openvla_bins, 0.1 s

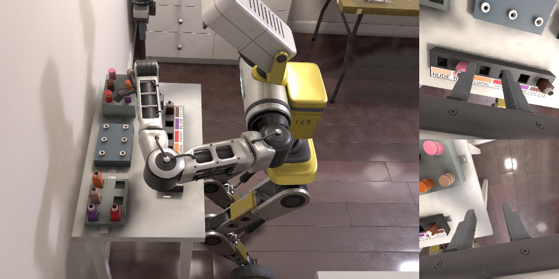R -232 -377 1536, -8 64 76, -3 -77 64, 40. L -184 -47 1325, -8 64 77, -3 -77 64, 40. Base. Camera 1153, 8 -64 -76

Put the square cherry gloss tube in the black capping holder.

128 128 128 128 128 128 93 121 144 114 128 128 128 93 128 128 128
